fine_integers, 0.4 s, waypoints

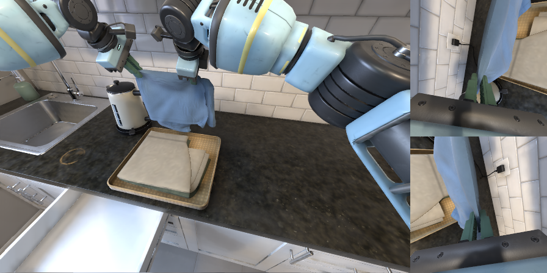R 623 36 1228, 60 -1 -80, 79 -20 59, 9. L 675 228 1231, 52 -28 -80, -78 21 -58, 8. Base. Head 0 42. Camera 142 0 1411, 74 0 -67, 0 -100 0
62286,3562,122840,20534,16781,6696,894,67489,22841,123059,-16252,22216,-8172,811,0,0,0,7,7316

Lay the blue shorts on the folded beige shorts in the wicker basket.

55127,5684,109698,20522,16769,6741,580,60509,25110,110009,-16195,22000,-8467,559,2,6,-2,7,7314
